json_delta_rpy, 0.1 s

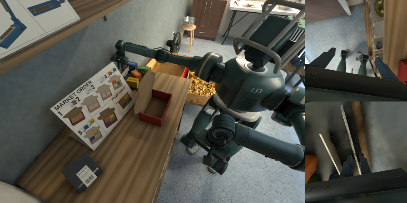R 275 -821 51, 6 -17 -98, 40 -90 18, 20. L 478 54 168, 0 0 -100, 0 -100 0, 110. Base. Camera 793 79 752, -47 -48 -74, -71 70 -1

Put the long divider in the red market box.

{"right": {"grip": 0.14}}
